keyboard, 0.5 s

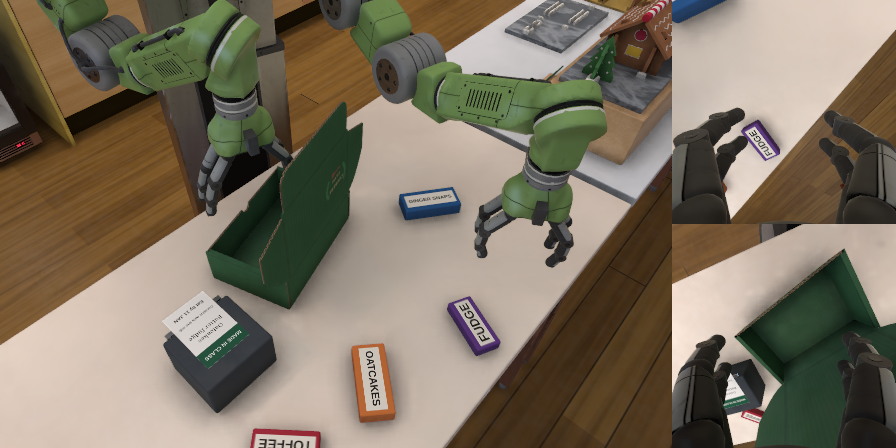R -142 577 608, 0 100 0, 88 0 47, 126, tips 18 -74 147, 18 74 147, -18 74 147, -18 -74 147. L 282 633 524, 1 100 1, 98 0 -18, 89, tips 18 53 147, 18 -52 147, -18 -52 147, -18 52 147. Base. Camera 1570, -1 74 67, 100 1 0

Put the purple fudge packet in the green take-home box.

L> a54 f13 s68 q27
